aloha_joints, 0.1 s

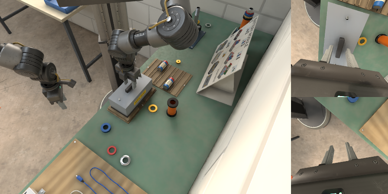R joints 81 30 -121 112 -59 -20 69, 408 -222 960, 0 0 -100, 98 17 0, 37. L joints 76 4 -124 115 -63 -26 -21, 317 80 939, -1 0 -100, 64 77 0, 40. Torso joints 946. Base. Camera 943 138 1708, -58 1 -82, 8 100 -4
[1.333, 0.065, -2.164, 2.001, -1.096, -0.458, -0.368, 0.37, 1.414, 0.522, -2.103, 1.952, -1.036, -0.344, 1.197, 0.34, 0.946, 0.000, 0.000, 0.000]

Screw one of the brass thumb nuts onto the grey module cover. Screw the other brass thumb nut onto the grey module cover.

[1.384, 0.065, -2.136, 2.068, -1.133, -0.427, -0.304, 0.37, 1.414, 0.522, -2.103, 1.952, -1.037, -0.344, 1.197, 0.34, 0.946, 0.000, 0.000, 0.000]
